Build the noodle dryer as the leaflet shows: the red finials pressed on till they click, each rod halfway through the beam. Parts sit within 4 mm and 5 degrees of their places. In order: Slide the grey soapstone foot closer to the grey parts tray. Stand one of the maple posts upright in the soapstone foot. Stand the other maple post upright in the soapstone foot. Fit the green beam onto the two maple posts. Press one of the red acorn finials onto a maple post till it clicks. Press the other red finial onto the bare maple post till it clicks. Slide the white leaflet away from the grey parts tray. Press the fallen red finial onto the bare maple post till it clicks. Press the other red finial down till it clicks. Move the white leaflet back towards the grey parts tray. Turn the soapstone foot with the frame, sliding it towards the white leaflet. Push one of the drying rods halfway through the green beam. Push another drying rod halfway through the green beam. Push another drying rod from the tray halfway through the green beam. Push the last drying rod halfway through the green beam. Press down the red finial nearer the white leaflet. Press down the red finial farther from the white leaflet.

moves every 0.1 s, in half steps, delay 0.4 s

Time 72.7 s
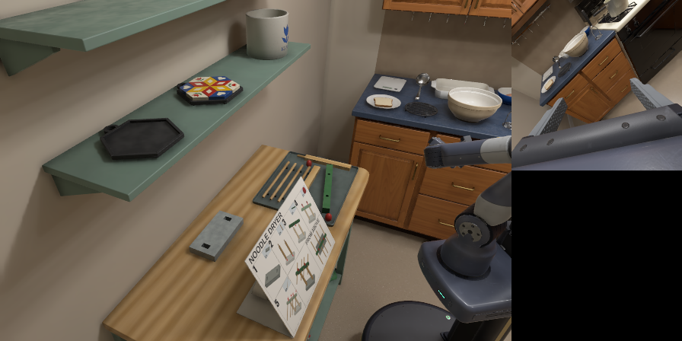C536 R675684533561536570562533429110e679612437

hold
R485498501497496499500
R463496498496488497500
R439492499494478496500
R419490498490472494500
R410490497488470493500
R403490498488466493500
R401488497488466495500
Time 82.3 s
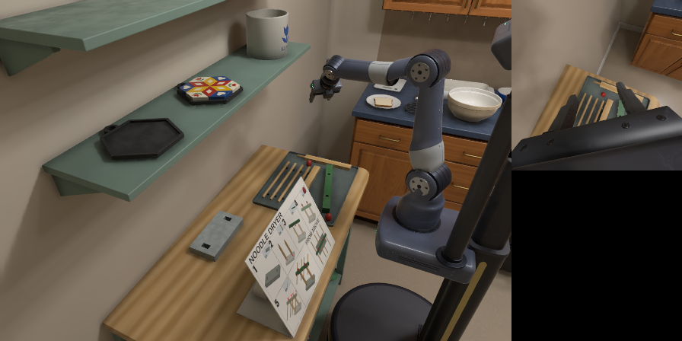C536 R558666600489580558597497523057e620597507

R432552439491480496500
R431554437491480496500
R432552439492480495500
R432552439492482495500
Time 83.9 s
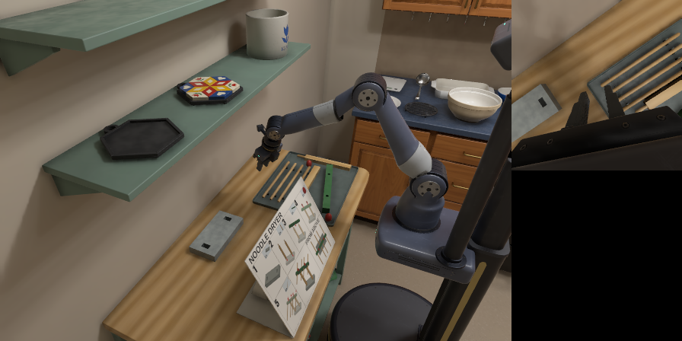C536 R496713545477593528568495574029e578618507

R434550439493482497500
R440546445493482497500
R452538457493486497500
R465528465494490499500
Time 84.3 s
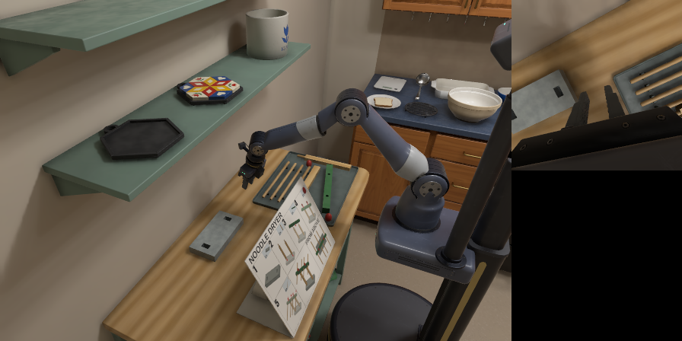C536 R483724533477595520557496582029e569627505

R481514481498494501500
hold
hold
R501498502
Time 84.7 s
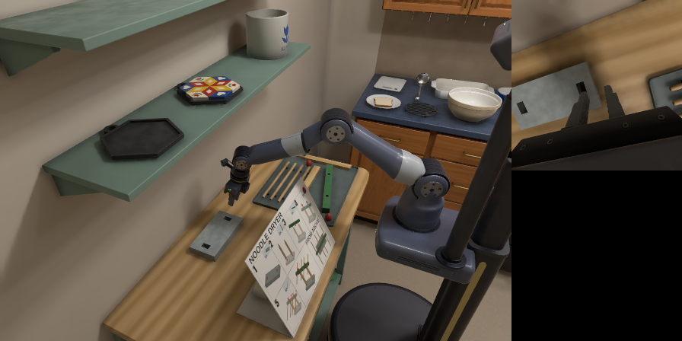C536 R469734521479597512546499589029e558642502

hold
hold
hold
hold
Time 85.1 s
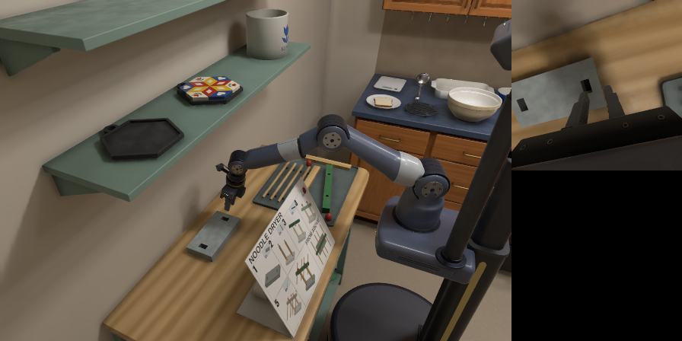C536 R466736518478597511544500590029e556646501

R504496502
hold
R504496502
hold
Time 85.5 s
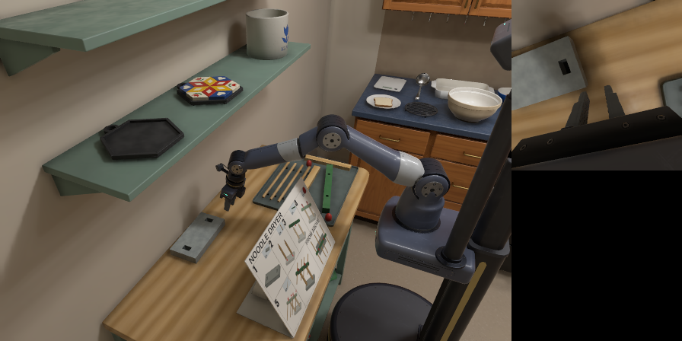C536 R466737518478597511544500590029e556646501

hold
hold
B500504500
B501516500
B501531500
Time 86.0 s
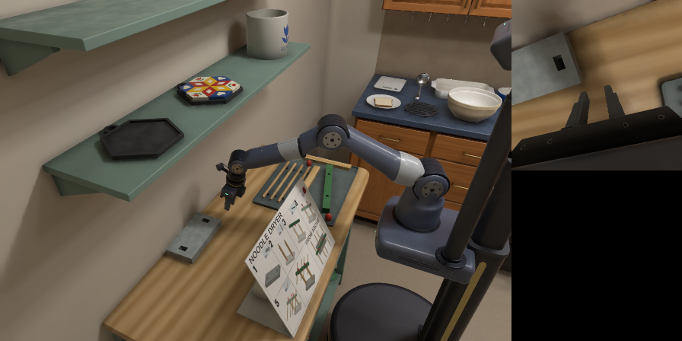C536 R466736519478597511544500590029e556645502

B501544500
B501550500
B502549500
B501542500
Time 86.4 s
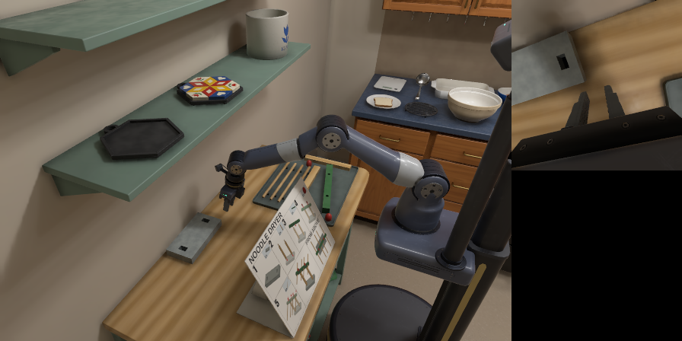C536 R465736515478597511544500590029e555645499

B501528500
B500512500
hold
hold
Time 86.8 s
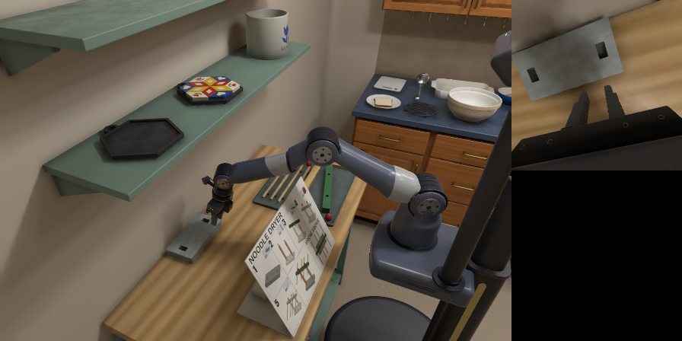C536 R453736494478597511544500590029e544645477

hold
R501500497
hold
hold
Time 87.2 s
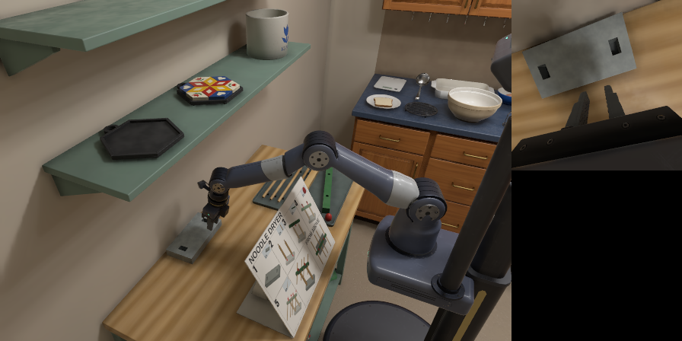C536 R453736492478597511544500590029e542645475

R497502518503500505500
R489504540505498511500
R484508557505498516500
R479510569508498521500
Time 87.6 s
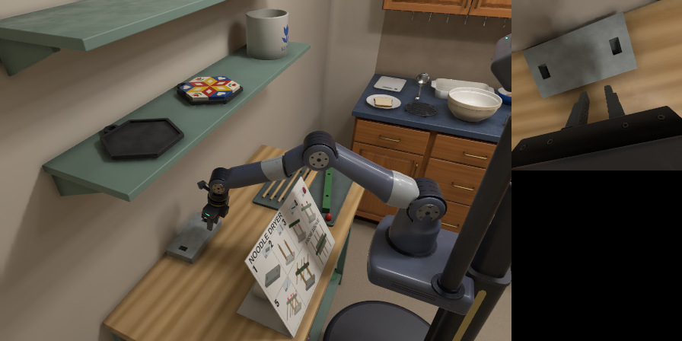C536 R452736492478597511544500590029e542645475

R477510573511498521500
R477508573510498520500
R482508563509498518500
R488506545507498515500
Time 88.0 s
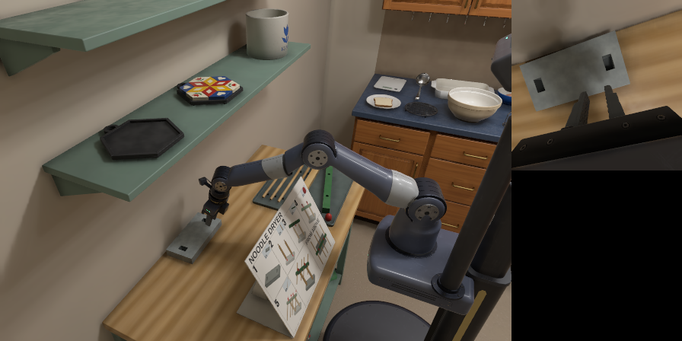C536 R448739503467593515543500590029e543647479

R494500525
R498498508
R501498502501500502500
hold
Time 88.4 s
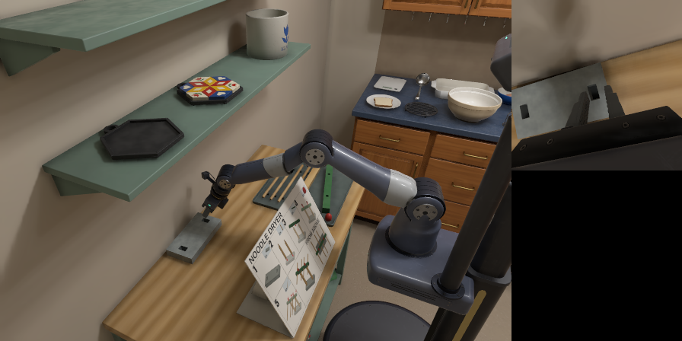C536 R444741516456587520541500591029e543650485

hold
hold
hold
hold
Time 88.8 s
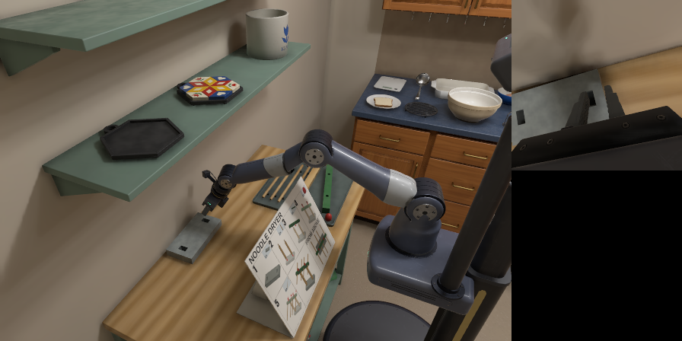C536 R443741517454587521541500591029e543650486

R502498499
hold
R503498498
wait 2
R501514502
R501530502
R501538502
R501534502
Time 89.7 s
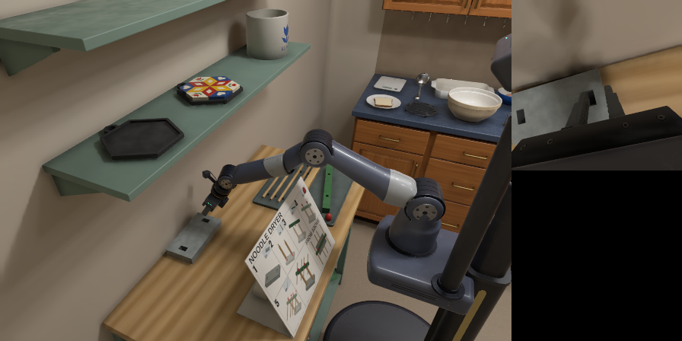C536 R444741517454586521541500591029e543650485

R503528501
R503520501
hold
R503502501
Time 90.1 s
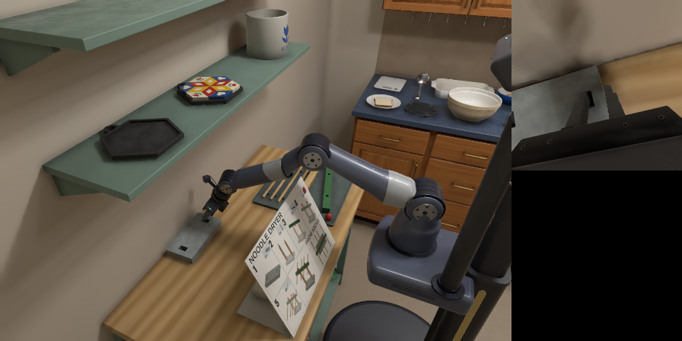C536 R443747517454587521541500591029e541653486

R503498501500498500483
hold
hold
hold
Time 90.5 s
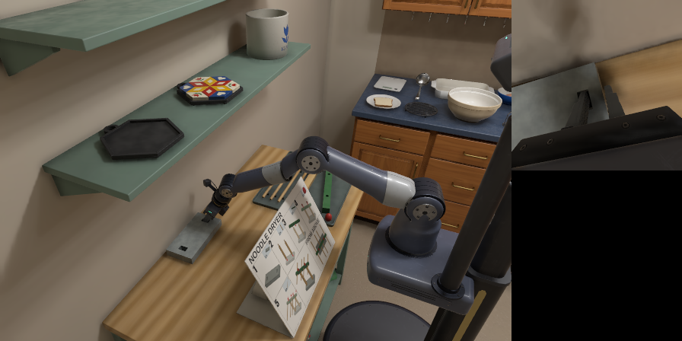C536 R443751517454586521541500591029e540656486

hold
R508498502500504500500
R512498504500506500500
R518498506500508500500
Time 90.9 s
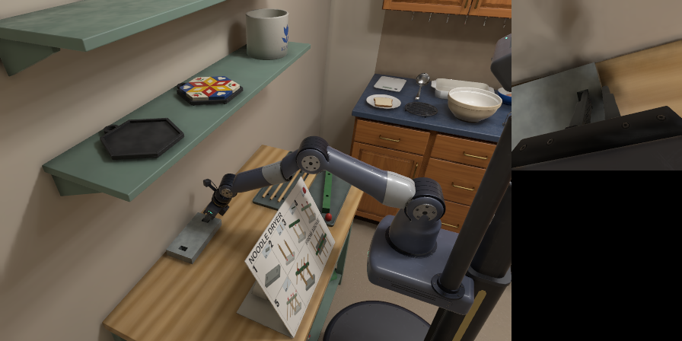C536 R443751517454587520541500591021e540656486

R520498509499508498500
R514498508499506498500
hold
hold
R518498510500510500500
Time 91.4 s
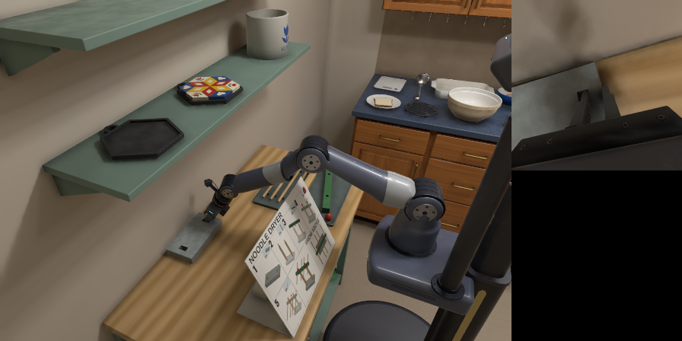C536 R445751517454586522544500590021e541655486

R533498515499518498500
R548500520497524495500
R558500521495528491500
R565500521492530491500
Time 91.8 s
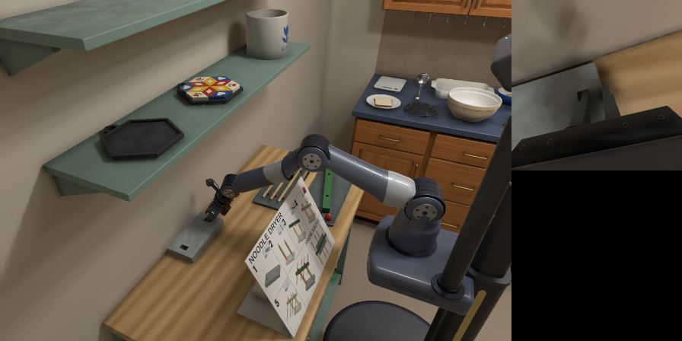C536 R446751518455587522545500589021e541654486

R569500521491530489500
R570500518489530490500
R569500514489530490500
R569500509489530490500
